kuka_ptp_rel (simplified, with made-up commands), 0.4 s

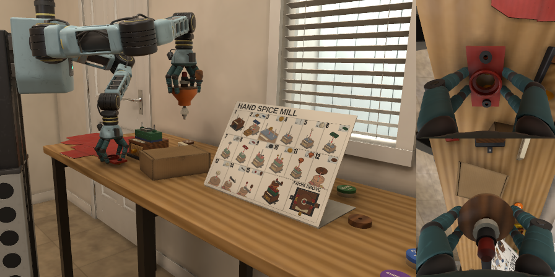R joints 92 40 -79 96 -87 102 -147, 490 -158 301, 0 0 -100, 92 39 0, 76, tips 19 -45 131, 19 47 131, -19 47 131, -19 -45 131. L joints 78 19 -123 122 -121 66 140, 251 40 23, 0 0 -100, 89 45 0, 50, tips 19 33 131, 19 -33 131, -19 -33 131, -19 33 131. Torso joints 819. Base. Camera 148 -1403 406, 32 92 -21, 95 -33 1

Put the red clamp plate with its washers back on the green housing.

R: GRIP(61.4)
L: PTP_REL {A1 3.56, A2 2.20, A3 2.83, A4 3.78, A5 4.09, A6 2.20, A7 -1.12}
L: GRIP(35.5)
